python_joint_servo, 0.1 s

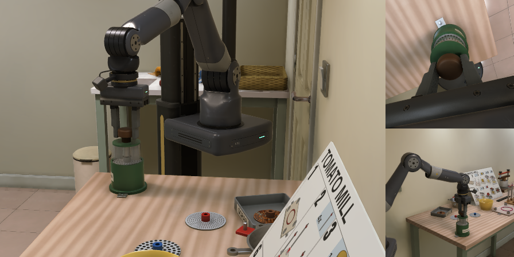R joints 69 45 62 0 73 168, 259 -513 145, 0 0 -100, -83 -55 0, 39. Torso joints 539. Camera 1267 -1150 477, -74 62 -26, 65 76 0
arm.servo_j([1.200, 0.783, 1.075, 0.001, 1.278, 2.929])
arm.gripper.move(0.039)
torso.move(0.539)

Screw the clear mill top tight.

arm.servo_j([1.201, 0.786, 1.074, 0.001, 1.277, 2.928])
arm.gripper.move(0.050)
